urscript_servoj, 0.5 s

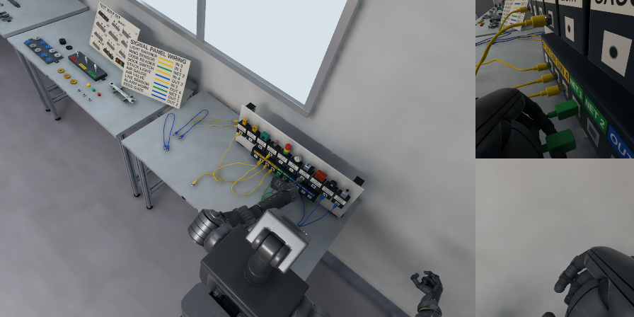R joints -11 55 33 113 84 -43 62, 507 -402 388, 56 79 -26, 82 -58 0, 14, tips 14 21 90, 15 58 92, 5 36 63, -8 34 55, -18 33 50. L joints 37 -1 -16 51 -38 -73 127, 666 238 50, 56 3 -83, 7 -100 1, 5, tips 14 -26 91, 15 -49 93, 5 -38 53, -8 -36 48, -18 -35 43. Torso joints 799. Base. Camera -248 -58 1390, 51 33 -79, 67 -73 13
servoj([-0.1966, 0.9630, 0.5822, 1.9777, 1.4610, -0.7462, 1.0779]) # right
rq_move(211) # right
set_thumb([0.014, 0.021, 0.090]) # right
set_index([0.015, 0.058, 0.092]) # right
set_middle([0.005, 0.036, 0.063]) # right
set_ring([-0.008, 0.034, 0.055]) # right
set_little([-0.018, 0.033, 0.050]) # right
servoj([0.6514, -0.0152, -0.2782, 0.8941, -0.6579, -1.2825, 2.2123]) # left
rq_move(239) # left
set_thumb([0.014, -0.026, 0.091]) # left
set_index([0.015, -0.049, 0.093]) # left
set_middle([0.005, -0.038, 0.053]) # left
set_ring([-0.008, -0.036, 0.048]) # left
set_little([-0.018, -0.035, 0.043]) # left
set_torso([0.799])
set_base([0.000, 0.000, 0.0000])

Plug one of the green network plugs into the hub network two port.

set_thumb([0.014, 0.020, 0.090]) # right
set_ring([-0.009, 0.034, 0.055]) # right
servoj([0.7167, -0.0311, -0.2840, 0.7733, -0.6732, -1.2565, 2.2441]) # left
rq_move(255) # left
set_thumb([0.015, -0.031, 0.088]) # left
set_index([0.016, -0.043, 0.089]) # left
set_ring([-0.008, -0.036, 0.047]) # left
set_base([0.000, 0.000, -0.0002])
